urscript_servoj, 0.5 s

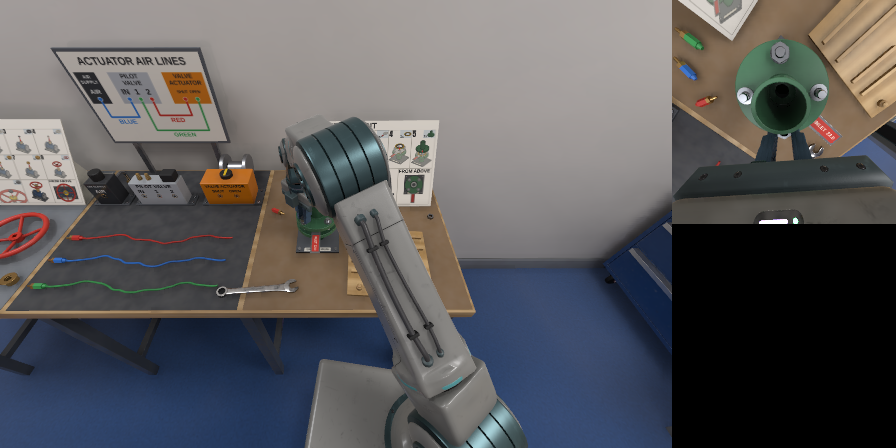R joints -45 43 -16 84 14 55 59, 543 336 137, -1 1 -100, -56 -83 0, 18. Torso joints 534. Base. Camera 1 162 741, 65 10 -75, 14 -99 0
servoj([-0.7812, 0.7567, -0.2732, 1.4656, 0.2393, 0.9534, 1.0322])
rq_move(212)
set_torso([0.534])
set_base([0.000, 0.000, 0.0000])

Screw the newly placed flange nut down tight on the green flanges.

servoj([-0.8180, 0.7651, -0.3273, 1.4647, 0.2836, 0.9587, 1.2739])
rq_move(178)
set_base([0.000, 0.000, 0.0003])
